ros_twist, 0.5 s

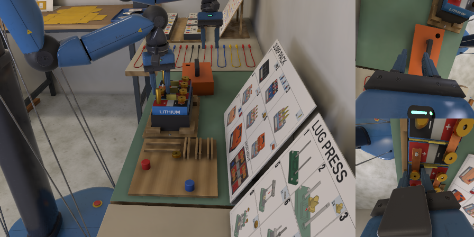R 450 -72 117, 0 0 -100, 99 16 0, 33. L 636 218 160, -2 -41 -91, -100 4 0, 40. Base. Camera 513 -1028 570, -1 86 -51, 100 -1 -4

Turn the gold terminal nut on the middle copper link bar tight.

right_twist: {linear: {x: 0.001, y: 0.000, z: 0.001}, angular: {x: 0.00, y: 0.00, z: 0.05}}
right_gripper: {position: 0.013}
left_twist: {linear: {x: 0.000, y: 0.000, z: 0.000}, angular: {x: 0.00, y: 0.00, z: 0.00}}
left_gripper: {position: 0.040}
cmd_vel: {linear: {x: 0.000, y: 0.000}, angular: {z: 0.000}}
